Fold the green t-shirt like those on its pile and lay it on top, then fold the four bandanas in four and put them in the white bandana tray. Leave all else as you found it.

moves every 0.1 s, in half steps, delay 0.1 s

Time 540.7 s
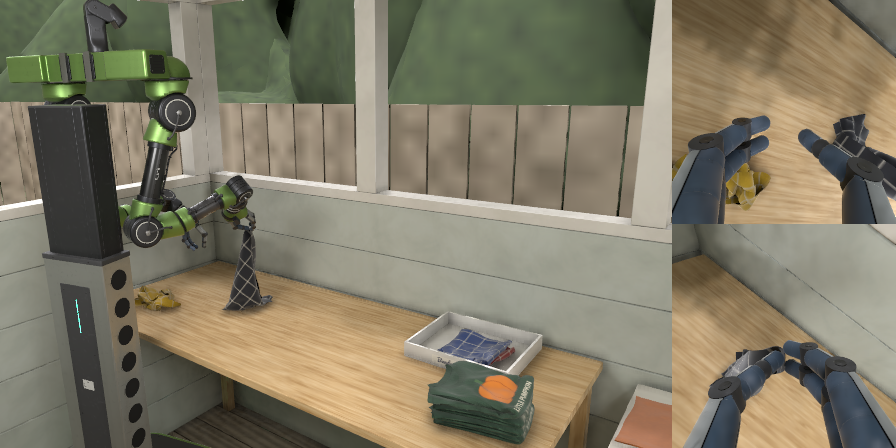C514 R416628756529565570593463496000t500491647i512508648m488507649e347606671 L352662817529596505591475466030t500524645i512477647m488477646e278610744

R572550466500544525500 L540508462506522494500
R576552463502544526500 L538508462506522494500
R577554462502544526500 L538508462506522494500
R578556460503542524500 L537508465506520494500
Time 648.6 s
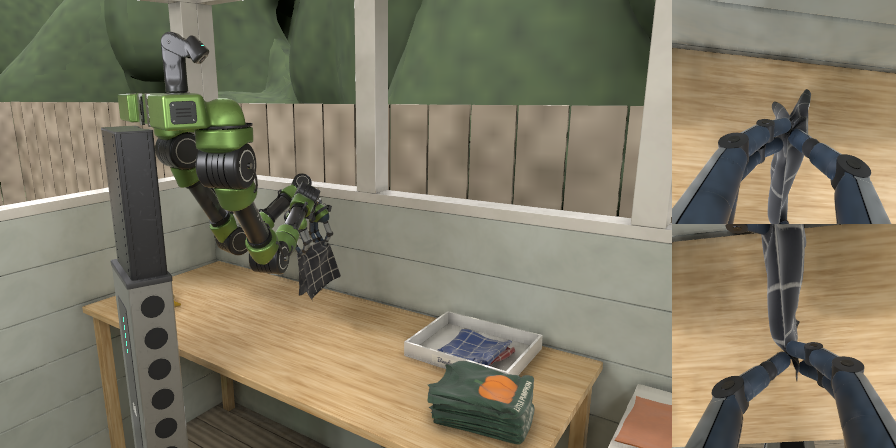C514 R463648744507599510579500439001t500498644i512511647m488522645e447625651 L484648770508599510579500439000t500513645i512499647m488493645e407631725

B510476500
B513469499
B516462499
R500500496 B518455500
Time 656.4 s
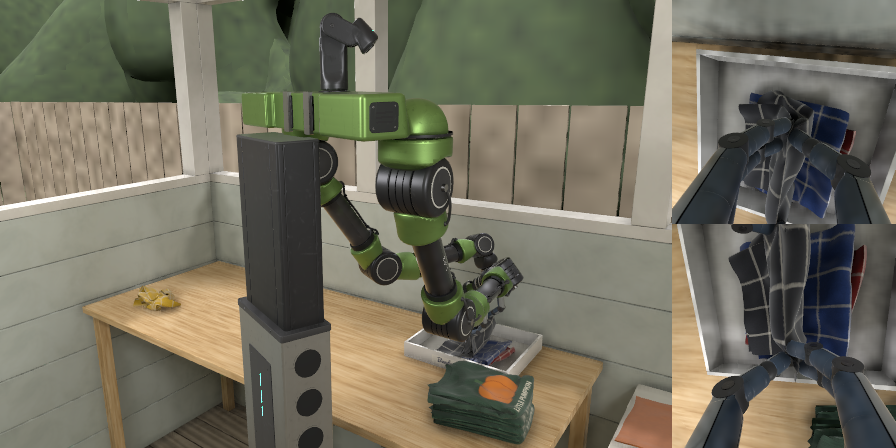C514 R598682641491597524579522443001t500498644i512511647m488522645e563632550 L619682668491597524579522443000t500513645i512499647m488493645e529626633

R529542475504498505500 L529544475504500505500
R528540477504498505500 L528540477504500505500
R526538477504498505500 L526538477504498505500
R526536477504500505500 L525534479504498505500
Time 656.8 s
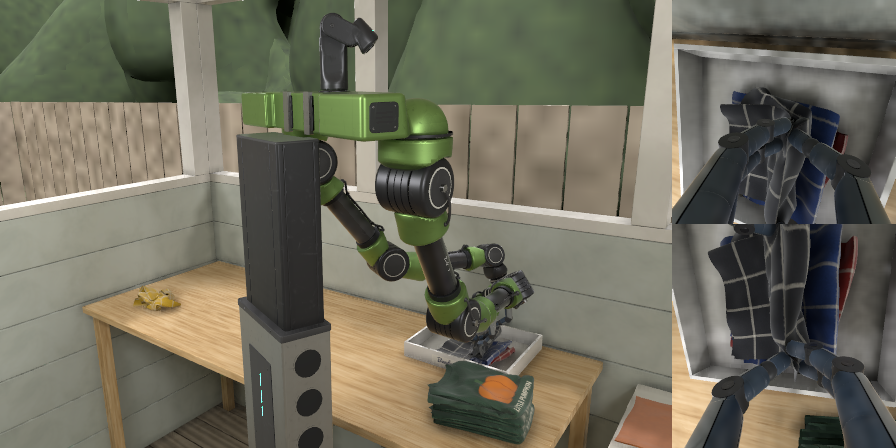C514 R603688637488596527579526444001t500498644i512511647m488522645e565631549 L624688664488596527579526444000t500513645i512499647m488493645e534623632

R523532478504500505500 L522532480
R523530478503500504500 L523528478503500504500
R522528480503500504500 L524528481503500504500
R521526482503500504500 L523524483503500504500
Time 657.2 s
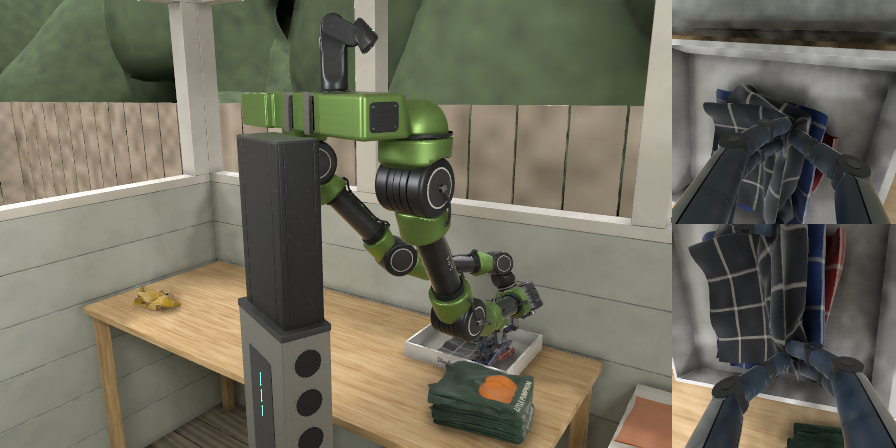C514 R607693634485595529578529445001t500498644i512511647m488522645e568631549 L627693661485595528578529445000t500513645i512499647m488493645e540619631

R515518485 L516518486
L507510490502500501500
hold
hold
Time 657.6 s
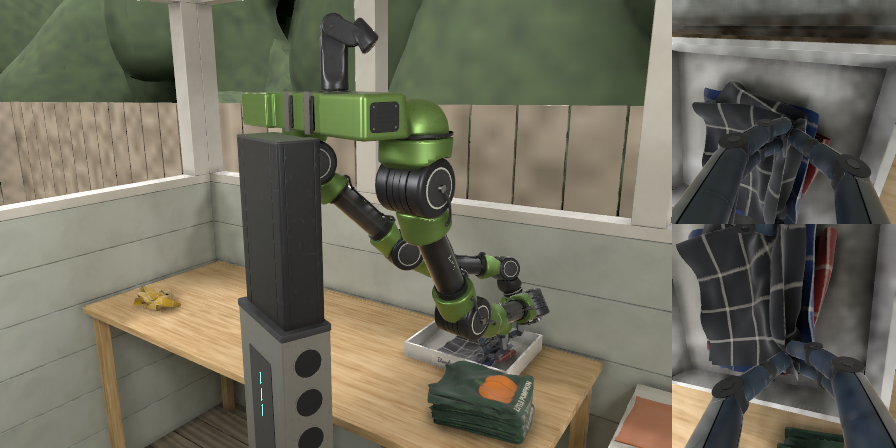C514 R609696632484594530578531445001t500498644i512511647m488522645e570630549 L630696659483594529578531445000t500513645i512499647m488493645e545615631

R498502499
hold
hold
hold
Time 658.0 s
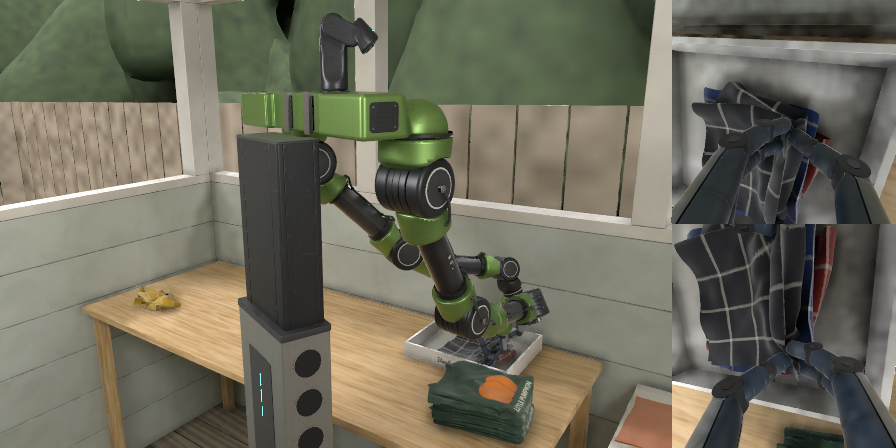C514 R609696632484594530578531445001t500498644i512511647m488522645e570630549 L630696659483594529578531445000t500513645i512499647m488493645e545615631

hold
L497500501
R497500501
L497500501
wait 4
L501496498
R498498499 L502492496
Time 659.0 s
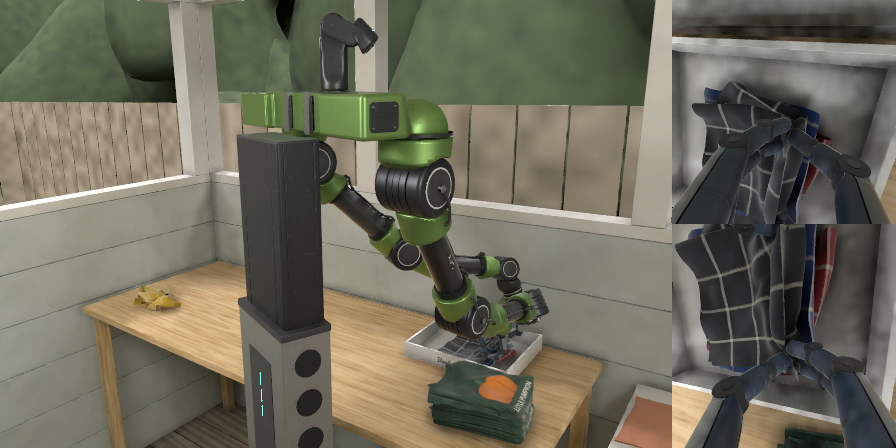C514 R609696633484594530578531445001t500498644i512511647m488522645e570630549 L630696659483594529578531445000t500513645i512499647m488493645e545615631

L505488496
R498498499 L506488494
R500498500 L507488495
L508488493
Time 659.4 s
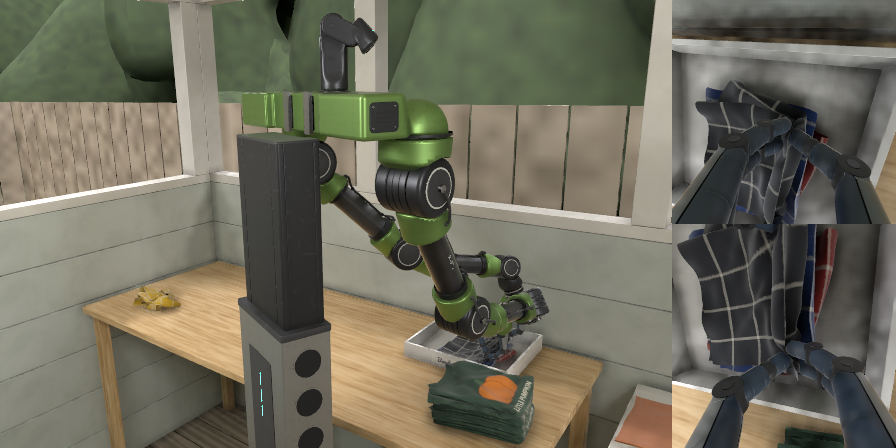C514 R609696633484594530578531445001t500498644i512511647m488522645e570630549 L631695659483594529578531445000t500513645i512499647m488493645e545615630

R500498500 L511490492
L512494490
R499500502 L512496490
L512498490
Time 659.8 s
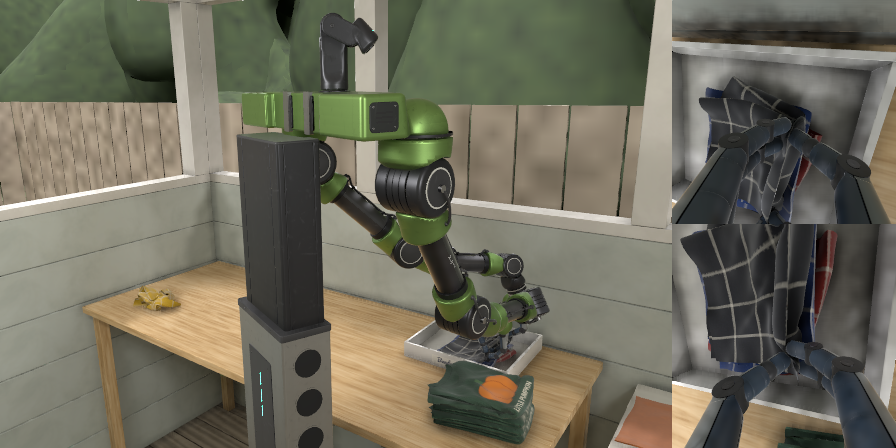C514 R609695633484594530578531445001t500498644i512511647m488522645e570629549 L633693657483594529578531445000t500513645i512499647m488493645e547613630

L512500490
R500500500 L512502490
R500500500 L511502492
R500502500 L508502493
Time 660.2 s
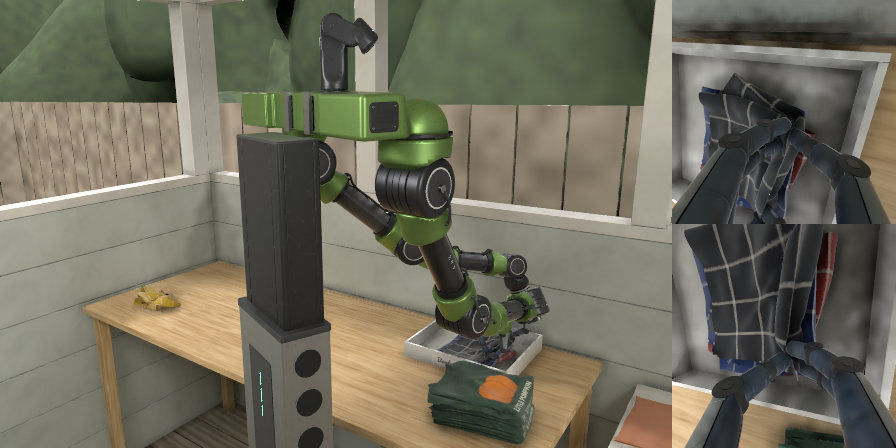C514 R610696633484594530578531445001t500498644i512511647m488522645e571629549 L635693656483594529578531445000t500513645i512499647m488493645e549611630

hold
L504500497
hold
hold
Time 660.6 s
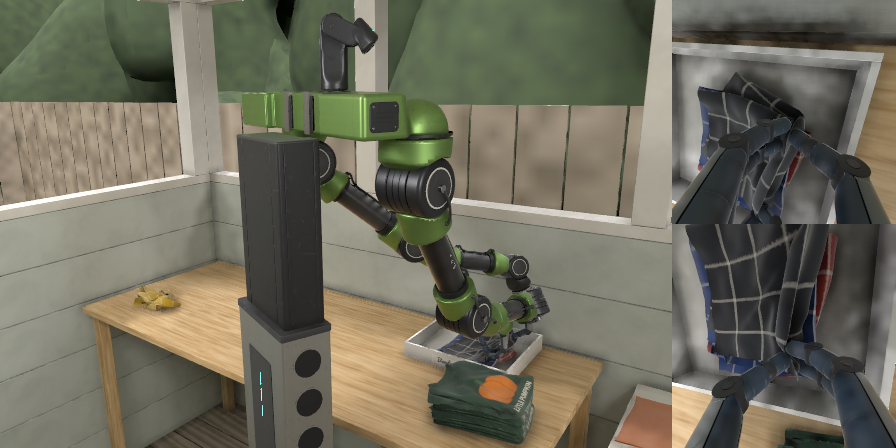C514 R610696633484594530578531445001t500498644i512511647m488522645e571629550 L636694656483594529578531445000t500513645i512499647m488492645e551609630

L498500499
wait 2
L498500499499500497500t500495498i500503497m500501499
L498500499497500496500t500503500i500491500m500493501
L499502497496500495500t500510501i500480500m500486501
L499502497497502494500t500513501i500479500m500485501
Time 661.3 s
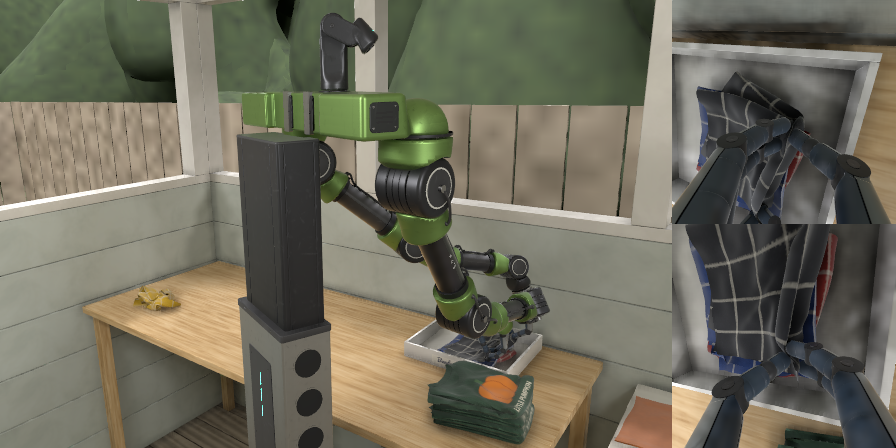C514 R610696633484594530578531445001t500498644i512511647m488522645e571629550 L636694655484594529578530445002t500513644i512497646m488491646e551609630

L499504497495502493500
L501502498493502492500
L499504497493502492500t500501500m500498500
L502504496492502489500
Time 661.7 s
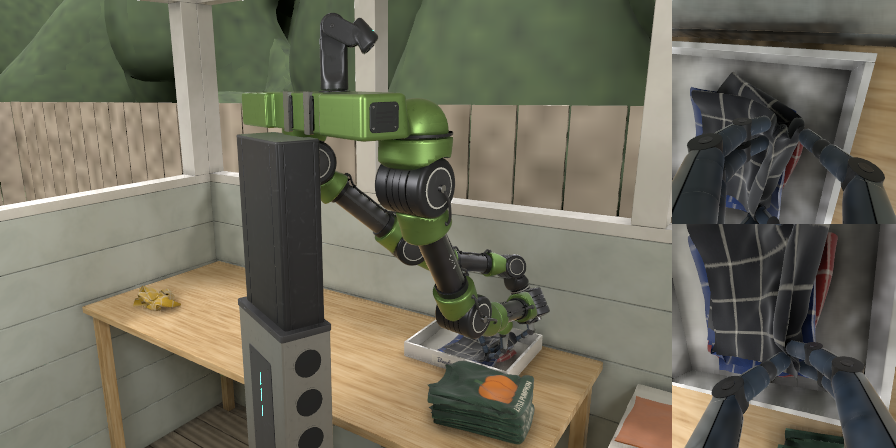C514 R610696633484594529578531445001t500498644i512511647m488522645e571629550 L636694655488596527579526444031t500525645i512477646m488477647e549611630

L500504496494502490500
L501502498494502490500
L499502497495500493500
L499502497495500493500
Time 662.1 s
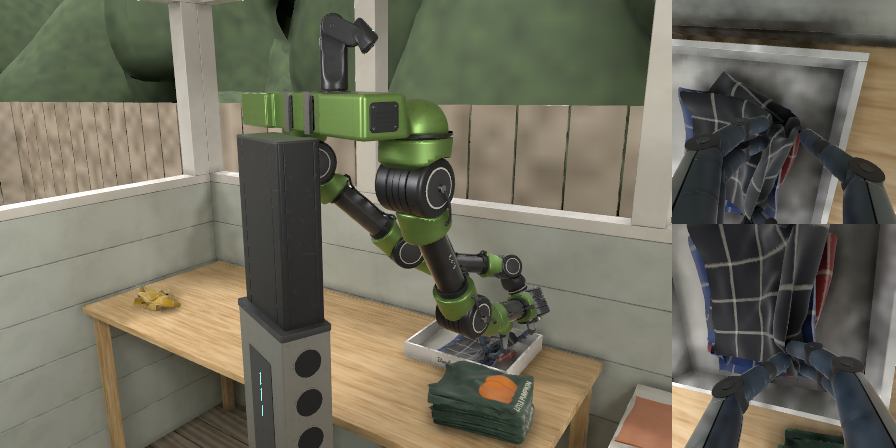C514 R610696633484594530578531445001t500498644i512511647m488522645e571629550 L637694655493597523579520442032t500525645i512476646m488476647e546614631

L501502498496500495500
hold
hold
L498500499
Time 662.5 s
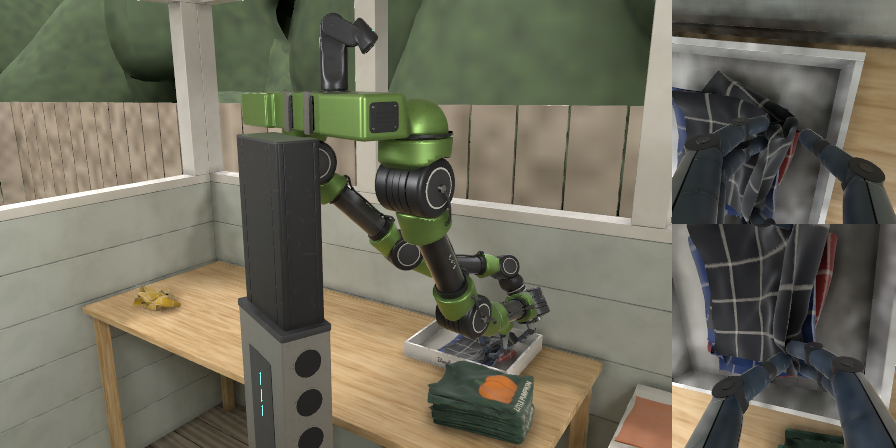C514 R610696633484594530578531445001t500498644i512511647m488522645e571629550 L637695655496598521580516442032t500525645i512476646m488476647e545615631

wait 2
R498500499498500499500
R501500498497500496500t500502498i500495498
R501500498496500495500t500490500i500504499m500502501
R501500498495500493500t500479501i500512500m500503502
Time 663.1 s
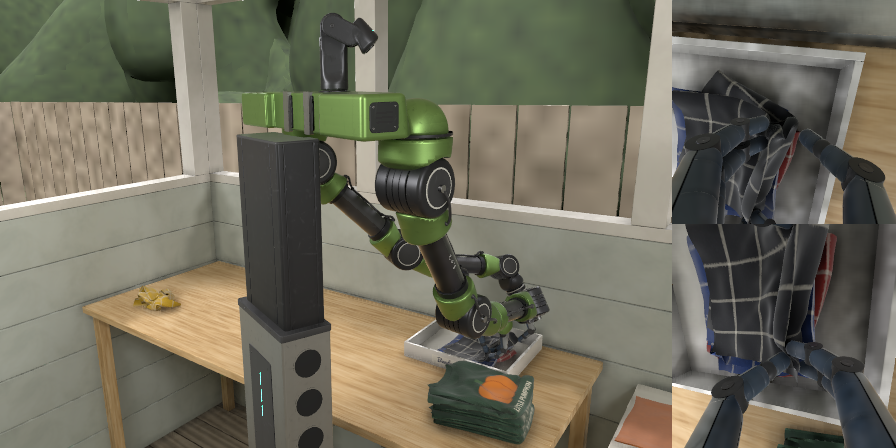C514 R610696633485595529578529445002t500497644i512511646m488522645e571629550 L637695655496598521580516442032t500525645i512476646m488476647e545615631

R500500496493502492500t500478502i500515501
R500500496492502489500t500484501m500502501
R500500496492502489500
R502500496492502489500i500502500
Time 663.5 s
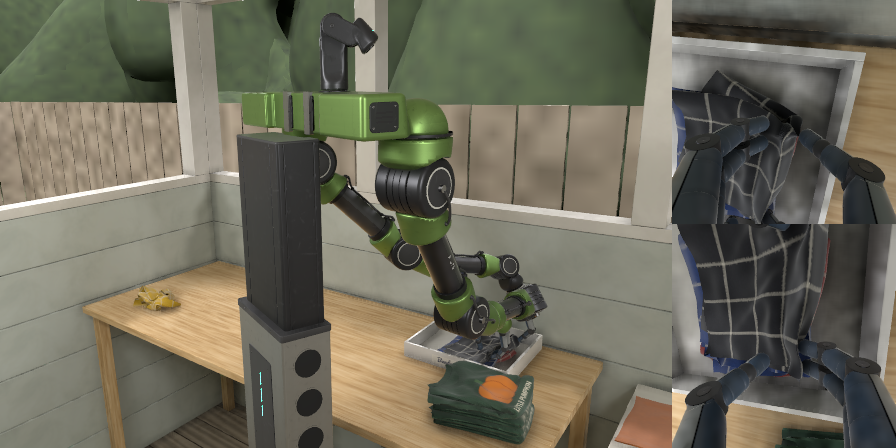C514 R611696633490596525579523443033t500474646i512525647m488525647e569630549 L637695655496598521580516442032t500525645i512476646m488476647e545615631

R502500496492502489500
R504500497492502489500
R502500496493502492500
R501500498495502493500
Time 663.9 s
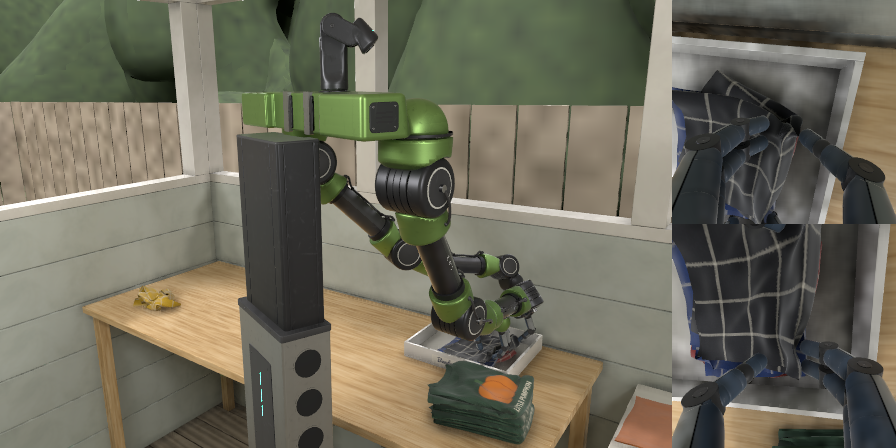C514 R611696632495598521579517442034t500474645i512525647m488525647e568630549 L637695655496598521580516442032t500525645i512476646m488476647e545615631

hold
hold
hold
hold
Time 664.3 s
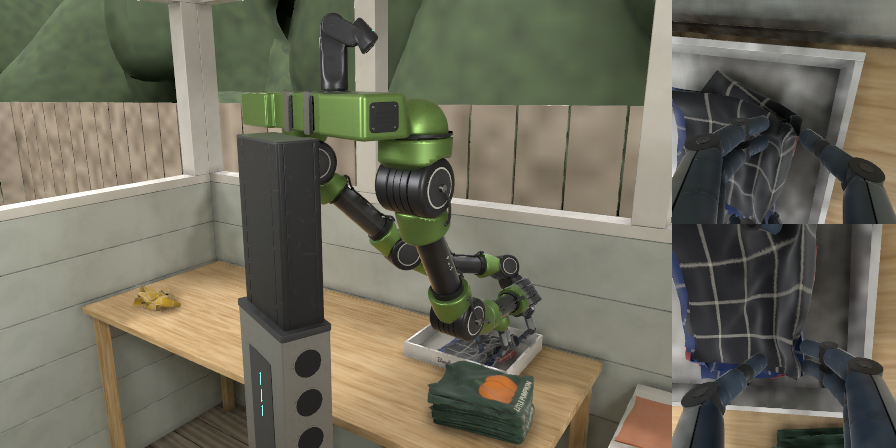C514 R611696632497598520579514441034t500474645i512525647m488525647e567631549 L637695655496598521580516442032t500525645i512476646m488476647e545615631

R503500495497500496500 L506496494495502493500
R506498492496500495500 L511490488490502488500
R510496490493500492500 L515478485487504482500
R510494490493502492500 L513468489485504481500
R510490490492502489500 L506450494488502485500
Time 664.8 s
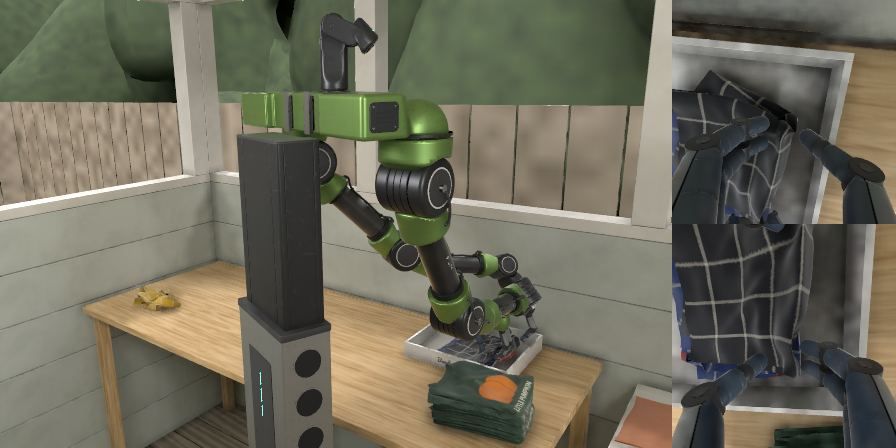C514 R613695631500598517580511441034t500474645i512525647m488525647e567631549 L639693653502599516580508440032t500525645i512476646m488476647e542617631

R509488491492502489500 L498436499492502489500
R506486492492502489500 L487430507497506494500
R506482494492502489500 L476434515502514496500
R502474492493502492500 L460448529506522497500
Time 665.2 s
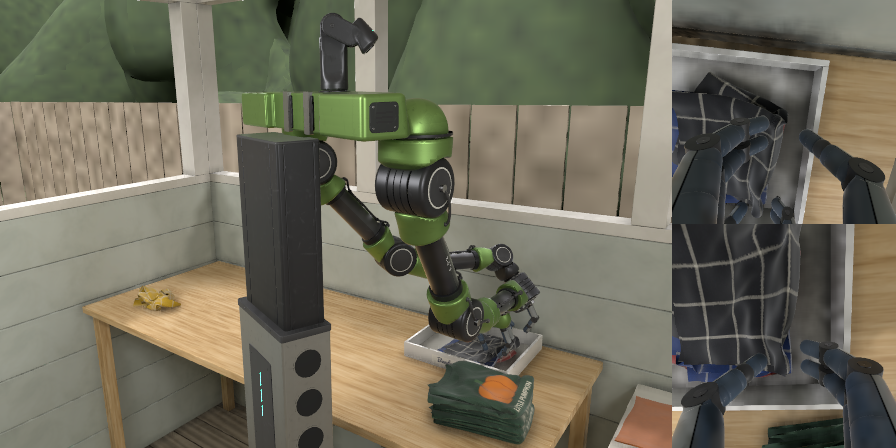C514 R614693630506599513579504439034t500474645i512525647m488525647e566631549 L639684653508599512579501438032t500525645i512476646m488476647e538621631

R501464494 L444458541509530496500
R498454492 L427470552511536497500
R494446490 L419476559513538498500
R491444486 L422484554513542498500
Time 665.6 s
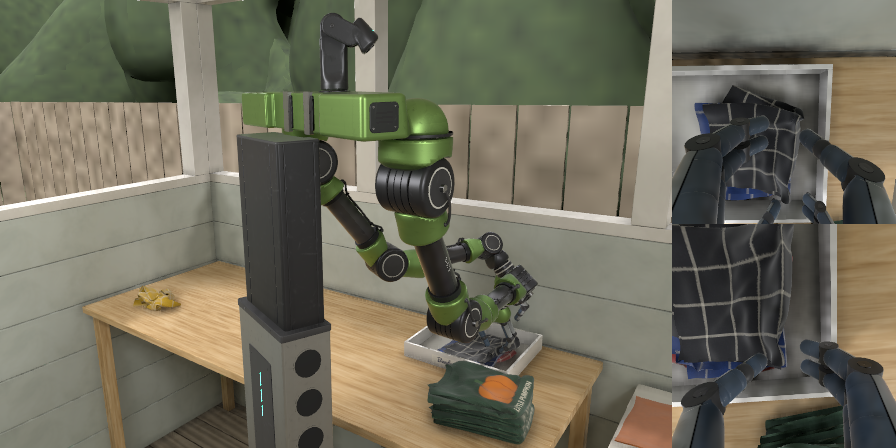C514 R615689629508599511579500439034t500474645i512525647m488525647e565632549 L632677658512598514570502428032t500525645i512476646m488476647e532624632

R491446482 L432490548514542499500
R491452475 L443496540513544500500
R491454470 L453498534515542501500
R490458463 L458500528514542503500
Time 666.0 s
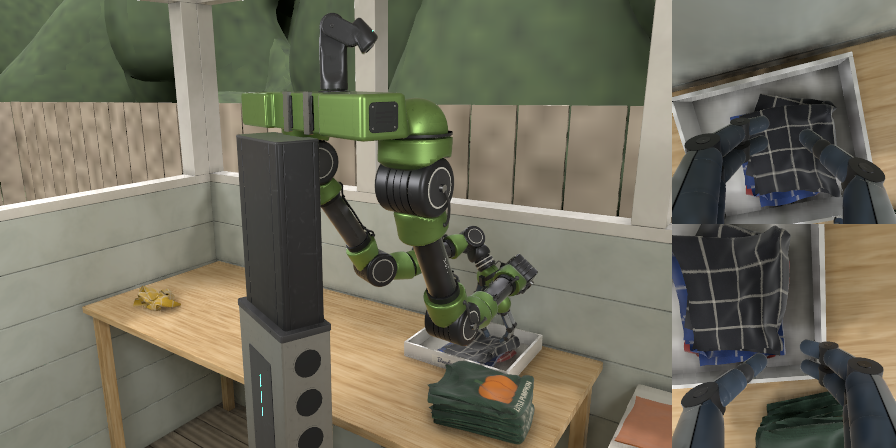C514 R614680626509599511579500439034t500474645i512525647m488525647e564633546 L620675667518597519550508414032t500525645i512476646m488476647e524629634

R490460459 L463500523514542503500
R489464456 L466502521512540502500
R489466456 L470504518512540502500
R491470457 L474504515512536502500
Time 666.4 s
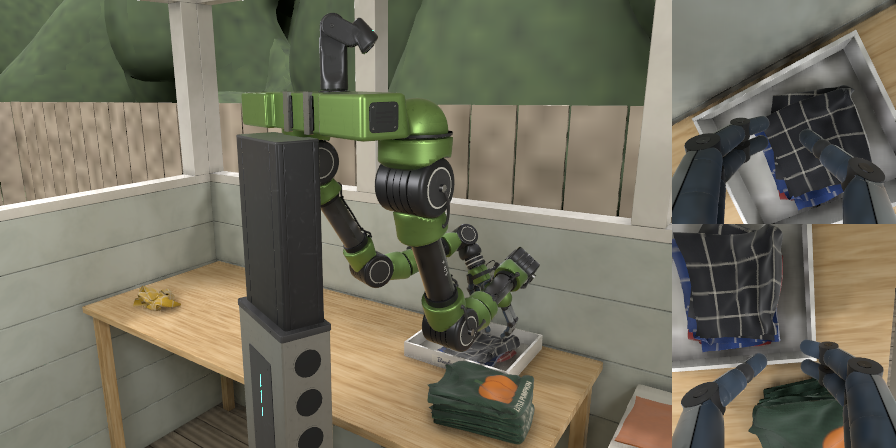C514 R612674621509599511579500439034t500474645i512525647m488525647e562634543 L616675670521595521532514406032t500525645i512476646m488476647e522629635

R492472455 L477506513512536502500
R495476459 L481506510512532502500
R496478461 L485506508511530501500
R498482465 L486506504511528501500
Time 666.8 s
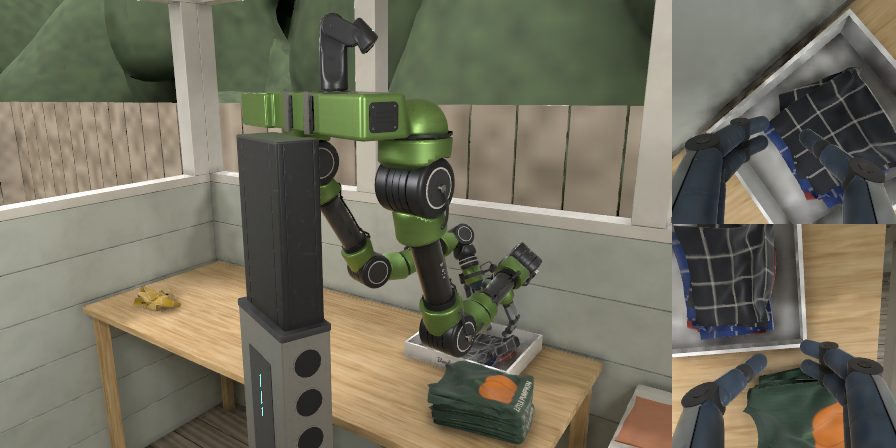C514 R611669613509599511579500439034t500474645i512525647m488525647e560636539 L612676673525594523511521403032t500525645i512476646m488476647e521630635

R499482468 L489508503508528502500
R501486469 L490508502508526502500
R503488470 L493508501508524502500
R502492479 L496506500
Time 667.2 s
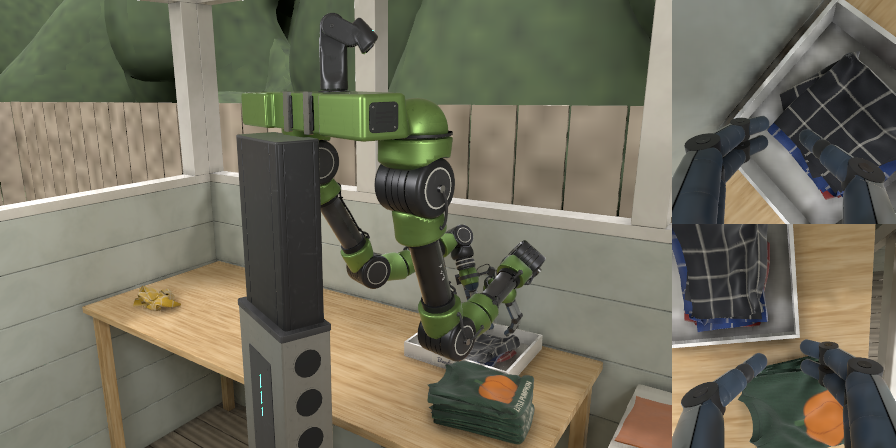C514 R611666609509599511579500439034t500474645i512525647m488525647e559637537 L610677674527593524498525403032t500525645i512476646m488476647e521630635

R500496487
hold
L498500499500502500500
hold
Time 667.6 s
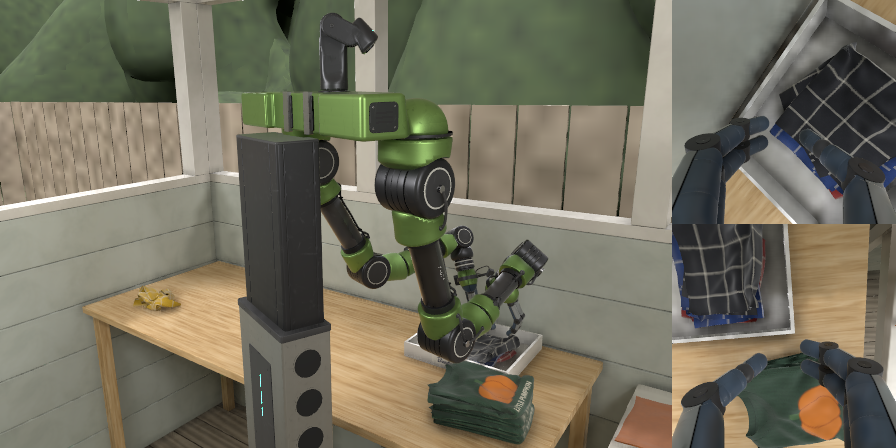C514 R612665606509599511579500439034t500474645i512525647m488525647e559637536 L610678674528593524491528404032t500525645i512476646m488476647e521630635

hold
L500502504498504499500t500502500i500498500m500498500
L500504509496508500500
L500508513492512498500
R498500499 L500512513491514500500
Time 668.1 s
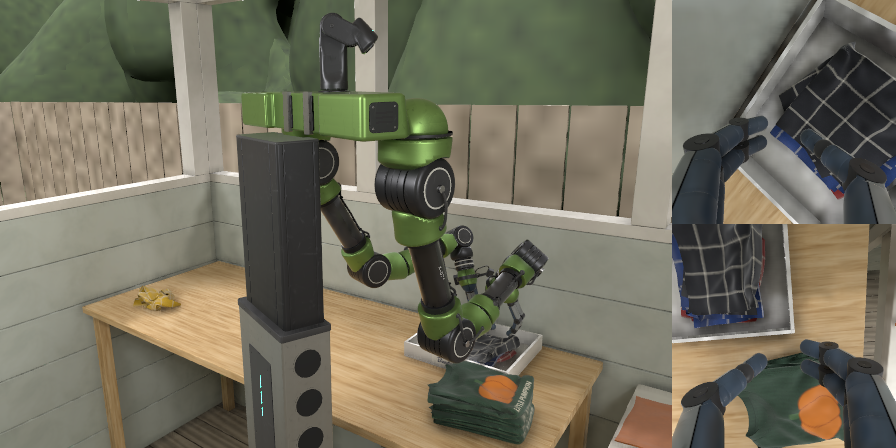C514 R612665606509599511579500439034t500474645i512525647m488525647e559637536 L610678675529593522489527404035t500526645i512475646m488475647e521630636

L500518513489516499500
L501524514488518501500
L501530514487520500500
L502538513485522499500
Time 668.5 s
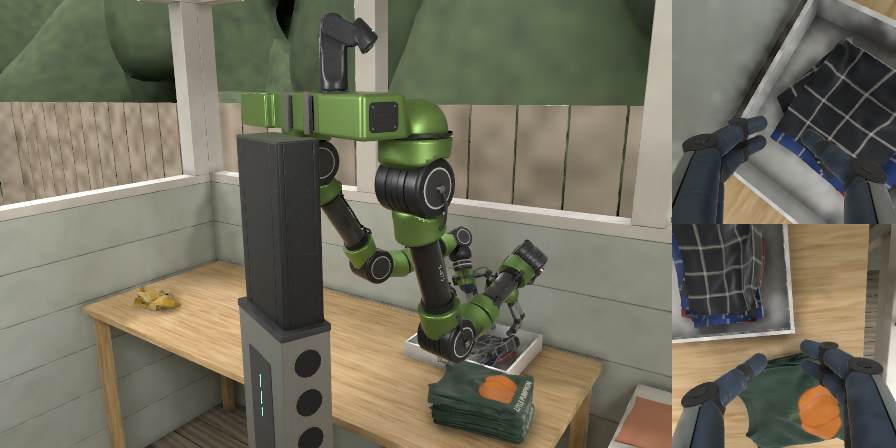C514 R612665606509599511579500439034t500474645i512525647m488525647e559637536 L611681677531594514480521404035t500527645i512474646m488474647e523628639

L503542511485522499500
L502546510485522499500
L502548508487520500500
L502550505488518501500
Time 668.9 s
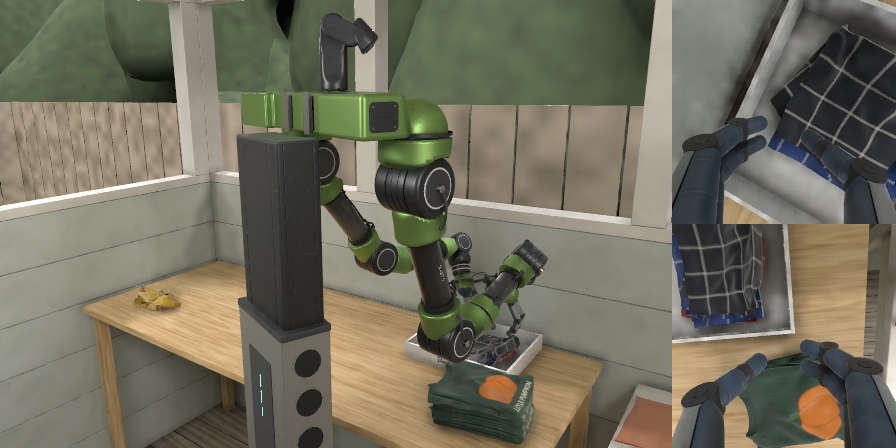C514 R612665606509599511579500439034t500474645i512525647m488525647e559637536 L611688679532595501468512406035t500527645i512474646m488474647e528622646

L503552504492516502500
L504554502494514503500
L503554499496512503500
L501550498496510503500
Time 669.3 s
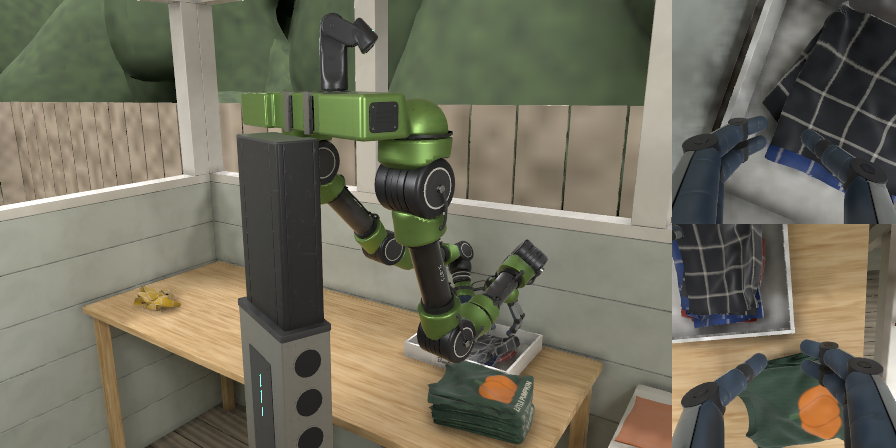C514 R612665606509599511579500439034t500474645i512525647m488525647e559637536 L612696679531595495461508408035t500527645i512474646m488474647e533618650

L501536498
hold
L498508499
hold
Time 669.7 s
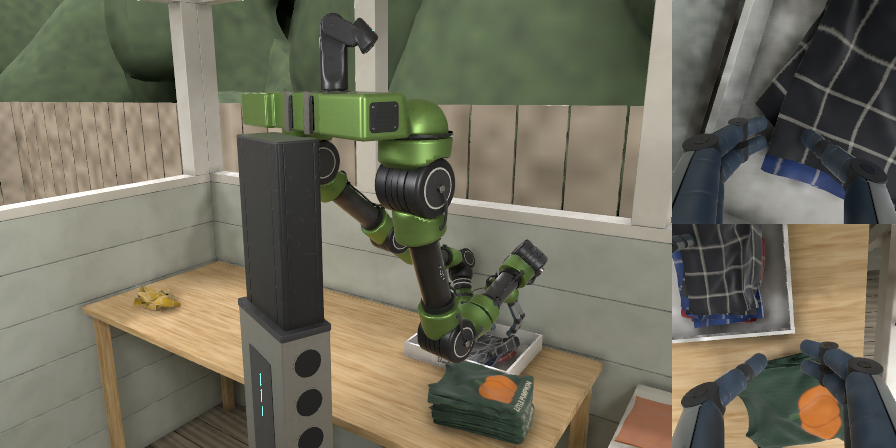C514 R612665606509599511579500439034t500474645i512525647m488525647e559637536 L612701679530595493458507410035t500527645i512474646m488474647e539610654

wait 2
L496502498t500495500i500504500m500505500
L497504496
Lt500495500i500504500m500505500
Lt500495500i500504500m500505500
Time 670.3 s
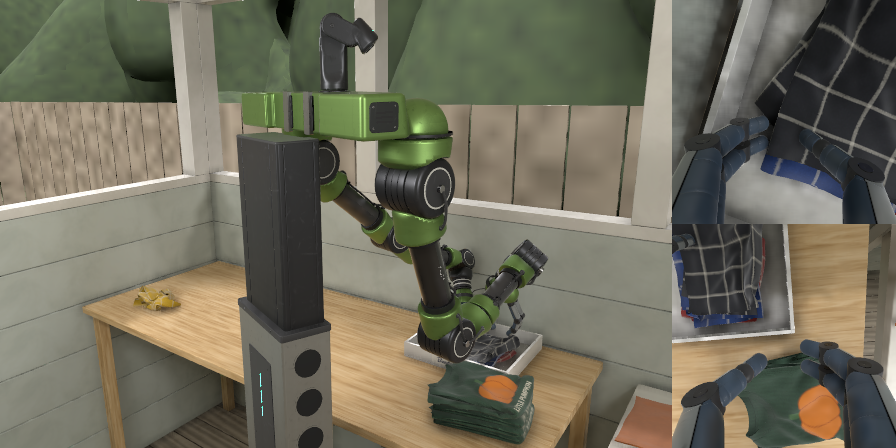C514 R612665606509599511579500439034t500474645i512525647m488525647e559637536 L612702679530595493458507410029t500523645i512477646m488477647e539610654

L498502499t500495500i500504500m500505500
Lt500495500i500504500m500505500
Lt500495500i500504500m500505500
Lt500495500i500504500m500505500
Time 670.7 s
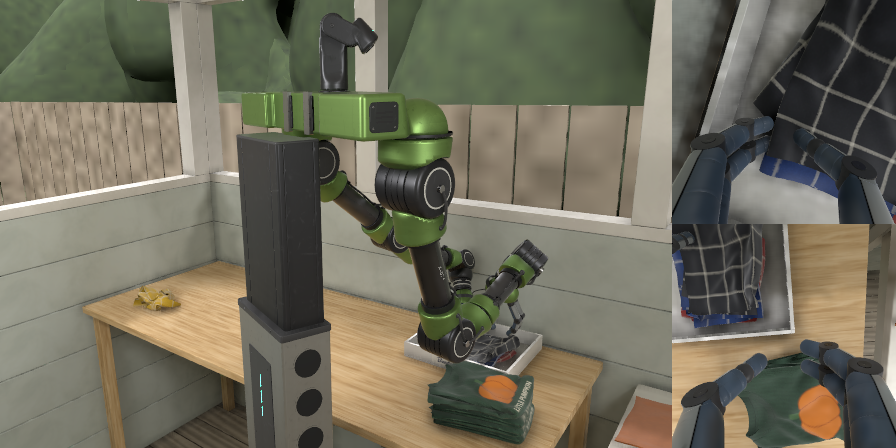C514 R612665606509599511579500439034t500474645i512525647m488525647e559637536 L612702679530595493458507410019t500518645i512481646m488483647e539610654

Lt500495500i500504500m500505500
Lt500495500i500504500m500506500
Lt500495500i500504500m500506500
Lt500495500i500504500m500506499
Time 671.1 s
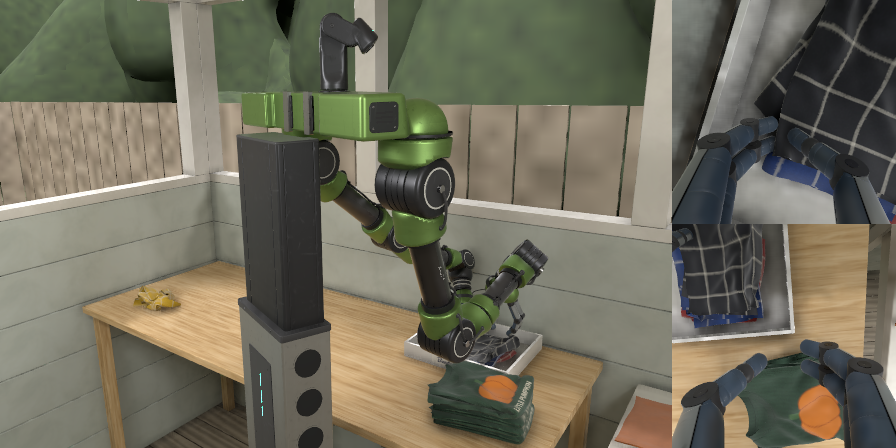C514 R612665606509599511579500439034t500474645i512525647m488525647e559637536 L612702679530595493458507410008t500512645i512485646m488488647e539609654

Lt500495500i500504500m500506499
Lt500495500i500504500m500506500
Lt500495500i500504500
Lt500493499i500505500m500507499
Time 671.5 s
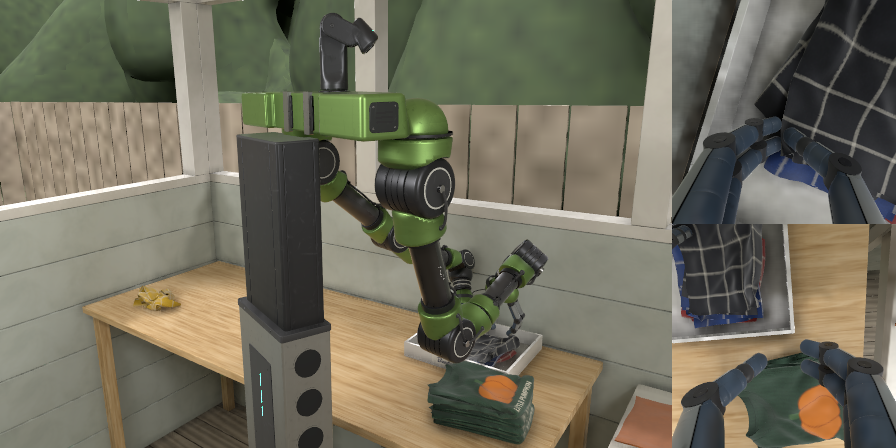C514 R612665606509599511579500439034t500474645i512525647m488525647e559637536 L612702679530595493458507410000t500508646i512489647m488493648e539609654

Lt500498499i500506500
Li500507499m500504498
Li500508499
Li500508499
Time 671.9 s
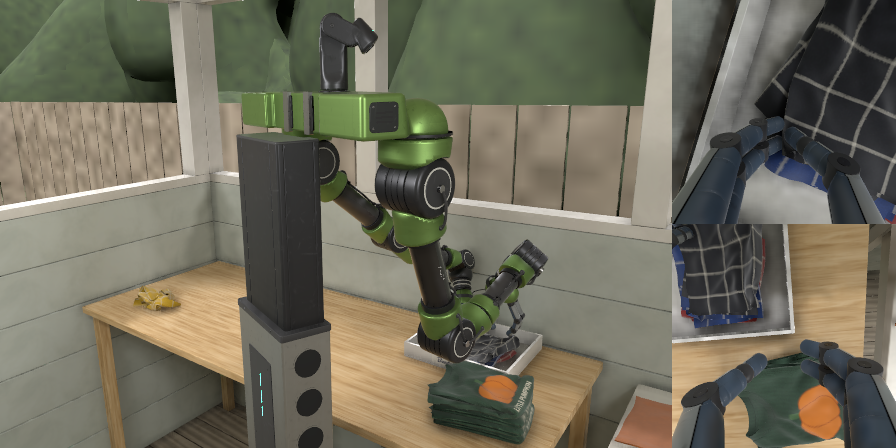C514 R612665606509599511579500439034t500474645i512525647m488525647e559637536 L612702679530595493458507410000t500509647i512493648m488494648e539609654

Lt500493497i500504498m500505498
Lt500490496i500505497m500508497
Lt500486494i500508495m500511495
hold
L498498499
L499494497
L499488497501500498500
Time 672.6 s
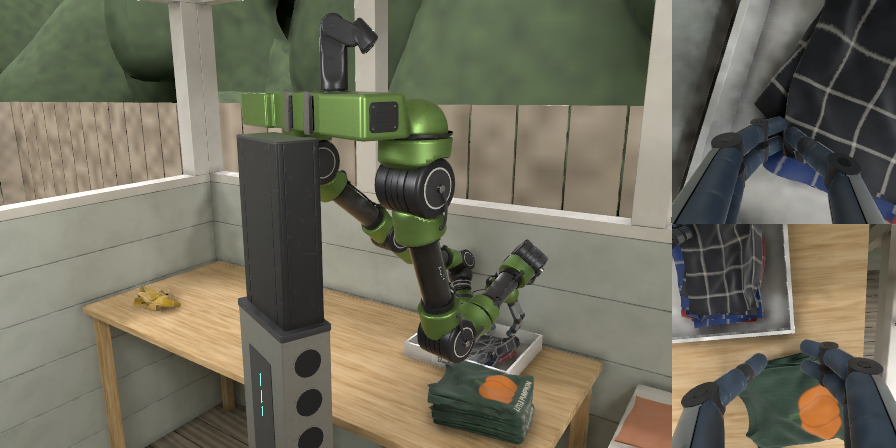C514 R612665606509599511579500439034t500474645i512525647m488525647e559637536 L612702679530595493458507410000t500509647i512493648m488494648e539610654

L500482496504500497500
L500478496505498498500
L501474494506498497500
L503472495506498497500
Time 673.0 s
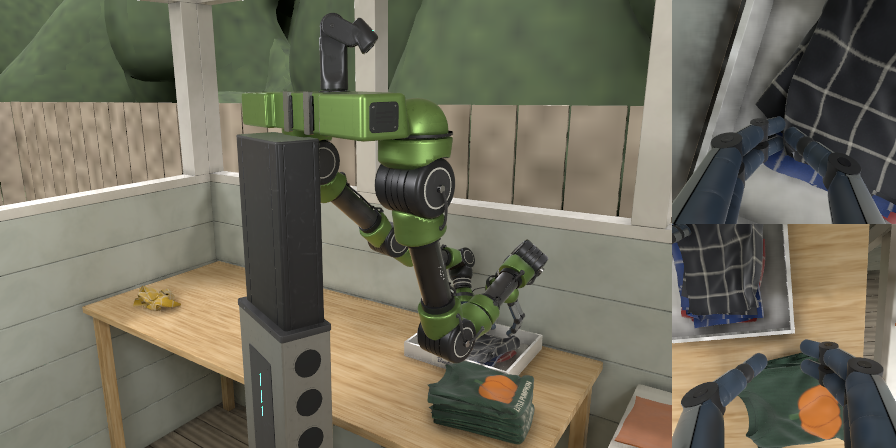C514 R612665606509599511579500439034t500474645i512525647m488525647e559637536 L613699679531595495458509410000t500509647i512493648m488494648e536615651

L503470495506500497500
L502470496506500497500
L502470496506500497500
L500472496506498497500
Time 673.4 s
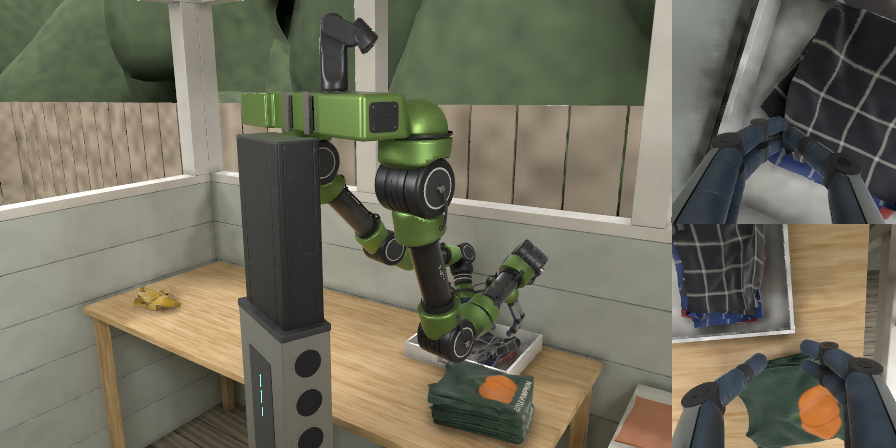C514 R612665606509599511579500439034t500474645i512525647m488525647e559637536 L613695678532595498459512410000t500509647i512493648m488494648e533618649

L501474494
L500480496504498497500
L502486496
hold
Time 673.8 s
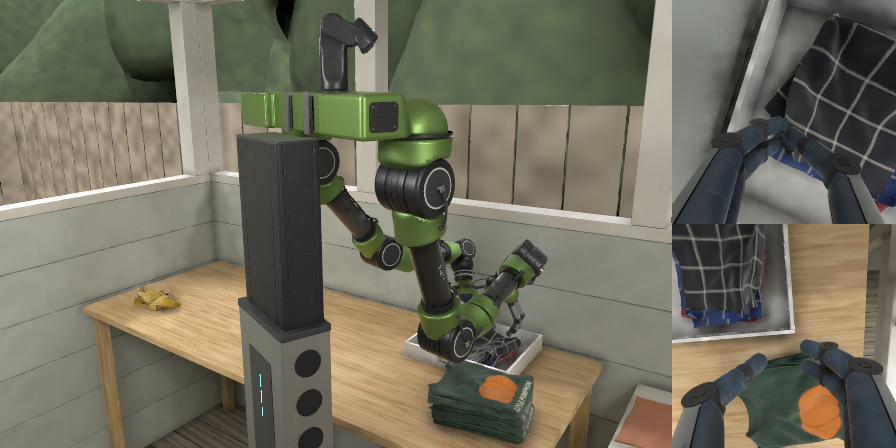C514 R612665606509599511579500439034t500474645i512525647m488525647e559637536 L613691678534594501460515410000t500509647i512493648m488494648e531621646

hold
hold
L502498501504502500500
L506498501507504499500
L511496501512506499500
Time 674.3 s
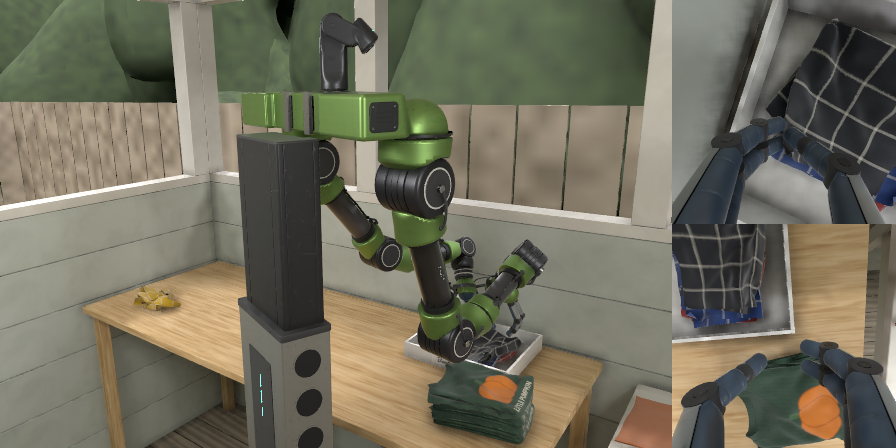C514 R612665606509599511579500439034t500474645i512525647m488525647e559637536 L614690678534594501460516410000t500509647i512493648m488494648e531621646

L513496500513506498500
L515496501515506497500
L518498500515508497500
L520500501517508498500
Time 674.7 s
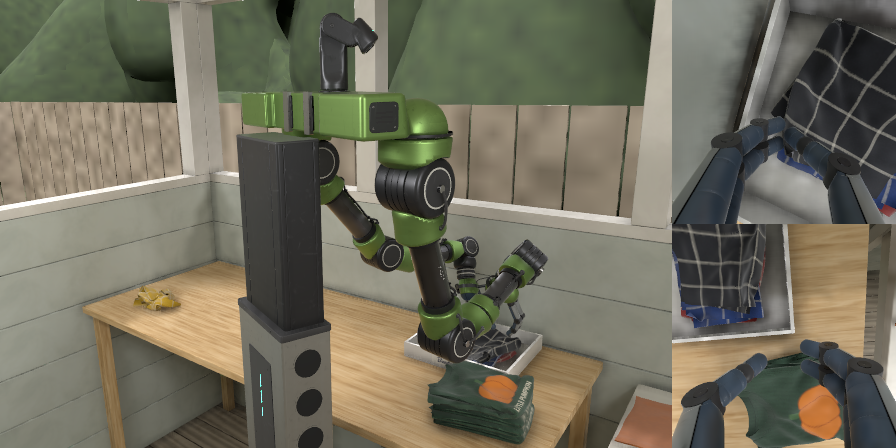C514 R612665606509599511579500439034t500474645i512525647m488525647e559637536 L616689678535593507457523413000t500509647i512493648m488494648e532621644

L520500501517508498500
L521504502519510499500
L522506501520510497500
L522514501521510500500
